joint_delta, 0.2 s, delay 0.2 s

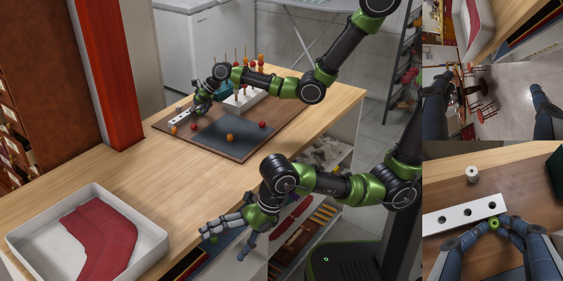R joints 19 22 80 22 -63 107, 682 -436 35, 25 -39 -88, -78 -63 6, 13, tips 0 -14 146, 12 18 147, -12 14 146. L joints 15 5 113 0 -104 0, 593 352 102, 78 20 -60, -58 -15 -80, 126, tips 0 75 145, 12 -74 147, -12 -74 147. Torso joints 636. Base. Camera 581 1011 861, 3 -83 -56, -100 0 -6

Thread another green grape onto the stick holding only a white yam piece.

R505492563490454522487t500505498i500494499m500496499 B500500500
